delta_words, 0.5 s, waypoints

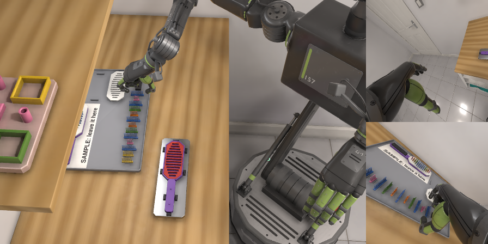R -164 1026 924, 0 100 0, -100 0 6, 34, tips 15 13 110, 15 81 111, 6 43 74, -10 40 66, -21 40 59. L 278 735 394, 0 100 0, 70 0 71, 96, tips 15 12 123, 21 -106 124, 4 -106 125, -13 -107 122, -28 -104 102. Base. Camera 1087, -1 79 61, 100 1 0

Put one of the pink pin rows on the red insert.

R left 11 down 25 away 20 tipaway 0 open 1t500500500i500501500m500500499r500500499l500500501 L right 0 tipaway 0 B500500500
